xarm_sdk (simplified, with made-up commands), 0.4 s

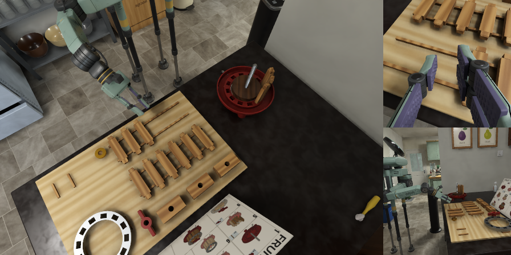R 704 -307 873, 76 33 -57, 41 -91 1, 25. Base. Camera 1126 -355 1551, -34 22 -91, 53 85 0
arm.set_servo_cartesian([704.2, -307.3, 873.1, 178.9, -55.5, 25.0])
arm.set_gripper_position(178)
base.move(0.0, 0.0, 0.0)

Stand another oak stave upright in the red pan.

arm.set_servo_cartesian([680.6, -351.0, 835.1, 180.5, -65.8, 5.2])
base.move(0.1, -0.1, 0.0)
